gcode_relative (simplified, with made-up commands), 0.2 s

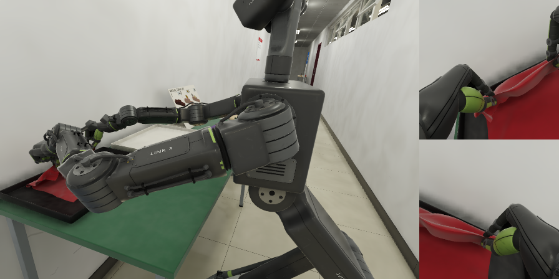R 716 -114 875, 35 21 -91, 94 -13 33, 0, tips 15 36 125, 16 52 126, 6 45 63, -10 43 56, -22 42 51. L 716 45 872, 26 -29 -92, -94 13 -31, 0, tips 15 -40 126, 16 -54 126, 7 -45 63, -10 -43 56, -22 -42 51. Base. Camera 71 618 1235, 18 -93 -33, -98 -21 6

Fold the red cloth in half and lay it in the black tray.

T1 G91 G1 X-10.0 Y2.1 Z-9.8 A0.3 B3.3 C0.5 S0.0
T2 G91 G1 X-10.9 Y1.5 Z-9.5 A0.4 B3.2 C0.1 S0.0
